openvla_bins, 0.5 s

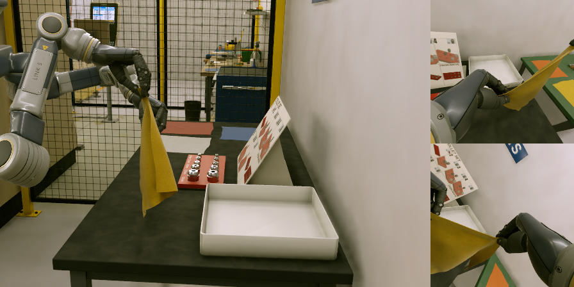R -172 -119 1051, 47 88 8, 85 -48 22, 0, tips 16 45 123, 22 53 127, 5 47 125, -12 47 122, -28 49 110. L -181 -30 1237, -6 88 -47, -100 -4 4, 0, tips 19 -39 126, 26 -53 126, 7 -50 126, -10 -41 62, -22 -40 56. Base. Camera 554, 2 -96 -27

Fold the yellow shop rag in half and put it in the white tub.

128 128 128 128 128 128 0 128 128 128 128 128 128 128 128 128 128 128 128 128 128 128 128 128 128 128 128 128 1 128 128 128 128 128 128 128 128 128 128 128 128 128 128 128 128 128 128
